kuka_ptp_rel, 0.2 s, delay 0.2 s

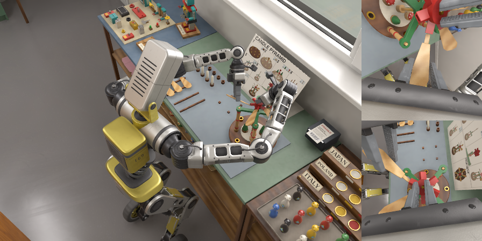R joints 93 46 -73 70 116 -91 -59, 535 -209 285, 2 58 -82, 100 -4 0, 13. L joints 95 -13 -66 32 109 -102 16, 469 -129 288, -39 -43 -81, -47 -66 58, 36. Torso joints 359. Base. Camera -423 -808 1508, 39 49 -78, 75 -66 -4

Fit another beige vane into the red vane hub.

R: PTP_REL {A1 0.02, A2 -0.09, A3 -0.02, A4 -0.05, A5 -0.03, A6 0.00, A7 0.04}
L: PTP_REL {A1 -2.13, A2 4.50, A3 0.07, A4 10.32, A5 -0.85, A6 4.34, A7 5.24}
L: GRIP(25.8)
